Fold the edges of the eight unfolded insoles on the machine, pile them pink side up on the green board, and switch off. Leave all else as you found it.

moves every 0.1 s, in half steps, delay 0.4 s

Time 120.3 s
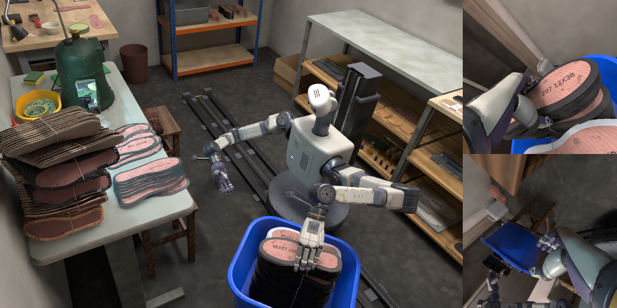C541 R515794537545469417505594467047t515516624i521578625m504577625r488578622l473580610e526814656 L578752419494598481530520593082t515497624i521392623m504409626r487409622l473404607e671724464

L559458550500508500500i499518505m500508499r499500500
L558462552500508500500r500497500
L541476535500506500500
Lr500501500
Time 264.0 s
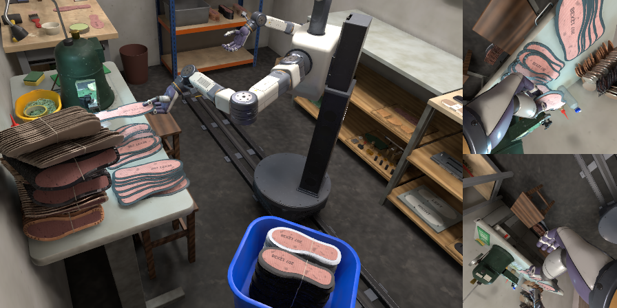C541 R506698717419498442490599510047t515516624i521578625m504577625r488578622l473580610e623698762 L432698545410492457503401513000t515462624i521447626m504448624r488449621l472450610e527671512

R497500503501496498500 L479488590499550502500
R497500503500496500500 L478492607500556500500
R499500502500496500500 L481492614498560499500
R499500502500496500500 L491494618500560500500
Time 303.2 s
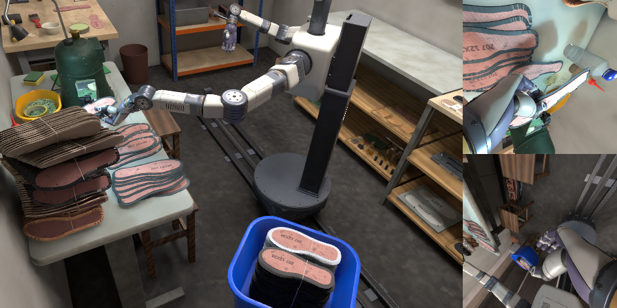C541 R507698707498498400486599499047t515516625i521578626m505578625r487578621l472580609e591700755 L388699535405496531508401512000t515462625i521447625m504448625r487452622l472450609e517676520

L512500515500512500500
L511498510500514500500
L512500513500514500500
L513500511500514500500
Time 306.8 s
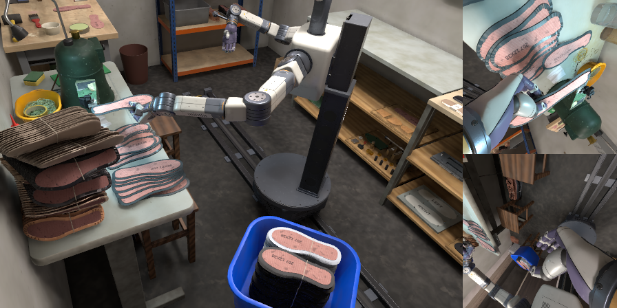C541 R507698707498498400486599499047t515516625i521578626m505578625r487578621l472580609e591700755 L418698546428495569513401507000t515462625i521447626m504449625r487452621l472450609e538666505

R501500498 L565500586500532500500
R501500498500502500500 L560502601500538500500
L560502608500540500500
L565500612500544500500
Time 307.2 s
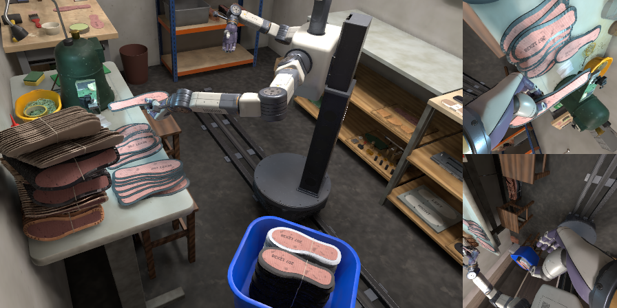C541 R508698707498498400486599499047t515516625i521578626m505578625r487578621l472580609e591700755 L433696552429495571513401507000t515462625i521447626m504449625r487452621l472450609e550658501

R503500499 L566500610500544500500
L566502608500544500500
L567502606500542500500
R501500498 L569500607500544500500
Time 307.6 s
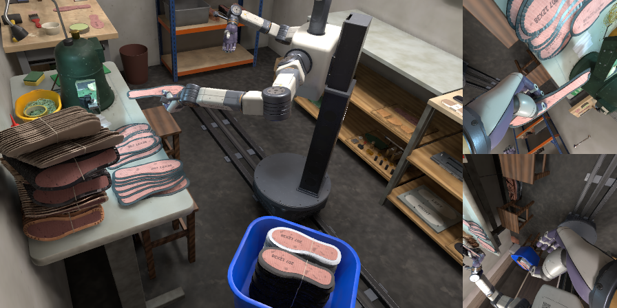C541 R508698707497498400486599499047t515516625i521578626m505578625r487578621l472580609e592700755 L447697571448496585514401504000t515462625i521447626m504449625r487452621l472450609e551658500

L571502605500544500500
L573502606500546500500
R502500501 L573502606500546500500
R503500499 L573502608500548500500
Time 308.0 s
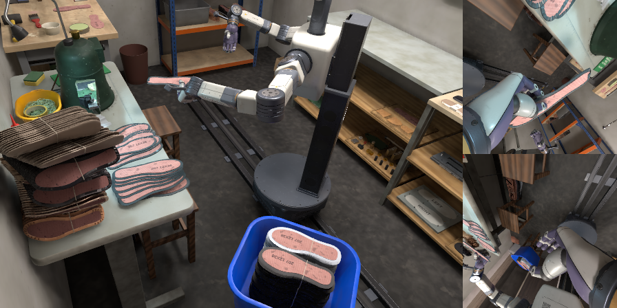C541 R508698707497498400486599499047t515516625i521578626m504578625r487578621l472580609e592700755 L462697594475496597515401499000t515462625i521447626m504449625r487452621l472450609e546661502

L573502608500548500500
L573502606500550500500i499508496r501502499
R503500499 L573502608500552500500e412548575
R503500499500502500500 L570502609500554500500e410544589
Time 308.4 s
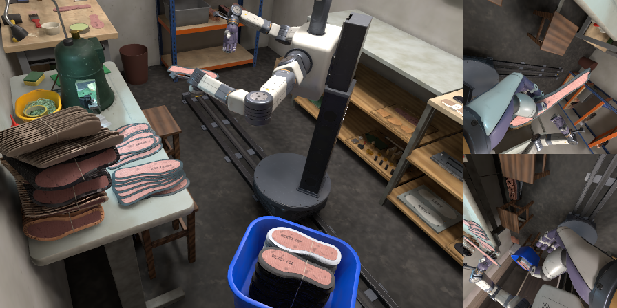C541 R508698706497498400486599499047t515516625i521578626m504578625r487578621l472580609e592700755 L477697615506496600514401495000t515462625i521447626m504449625r487452621l472450609e536667506

L568500608500554500500
R502500501 L566502610500556500500
L556502600500552500500
L538502566500536500500
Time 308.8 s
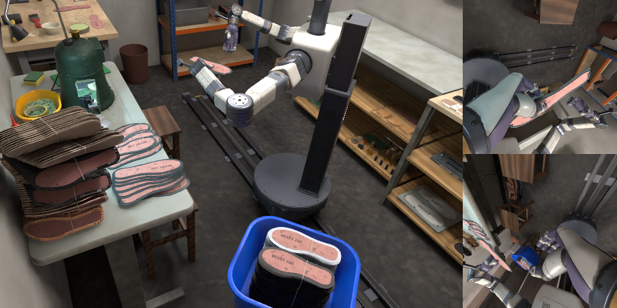C541 R509698706497498400486599499047t515516625i521578626m504578625r487578621l472580609e593700755 L493698636539496592511401491000t515462625i521447625m504449625r488452621l472450609e520678518

L514500526
hold
R501500496
L500500500
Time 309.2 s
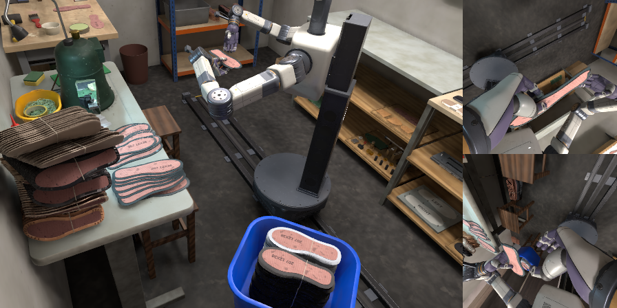C541 R509698706497498400486599499047t515516625i521578626m504578625r487578621l472580609e593700755 L507698656571496571507401487000t515462625i521447625m504449625r488452621l472450609e503686541

hold
hold
Lt499487495i499507497r500501499
hold
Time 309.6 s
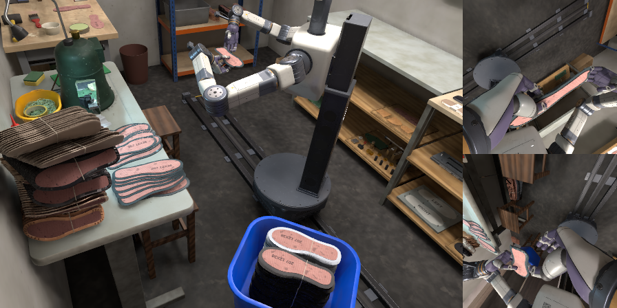C541 R509698706497498400486599499047t515516625i521578626m504578625r487578621l472580609e594700755 L510698659575496566506401487000t515462625i521447625m504449625r488452621l472450609e501687545

hold
hold
hold
hold
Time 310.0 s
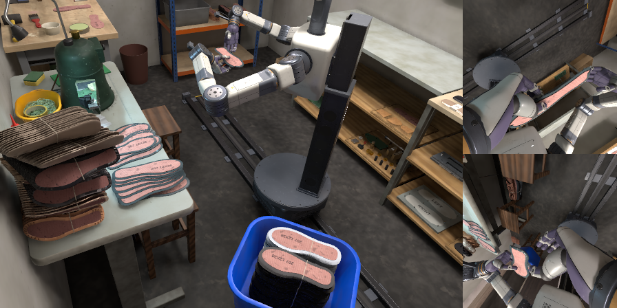C541 R509698706497498400486599499047t515516625i521578626m505578625r487578621l472580609e594700755 L510698660575496566506401487000t515462625i520446625m504448625r488452621l472450609e501687545

hold
hold
Lt499489496m500503498
hold
